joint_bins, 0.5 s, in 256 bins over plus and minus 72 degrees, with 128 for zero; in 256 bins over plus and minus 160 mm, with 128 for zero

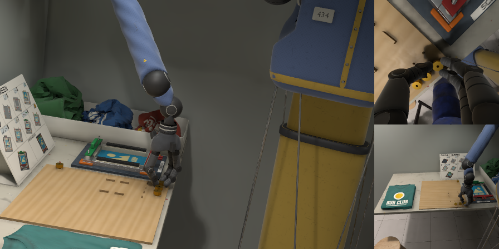R joints 23 83 -83 128 -40 -38 -32, 260 -470 31, 0 0 -100, -84 54 0, 14, tips 0 -20 176, 15 18 178, -15 16 178. Torso joints 945. Camera 2032 233 803, -90 -33 -28, -38 91 15

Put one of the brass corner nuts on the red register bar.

130 131 130 132 123 130 131 0 128 125 129 128 130 129 128 130 129 128
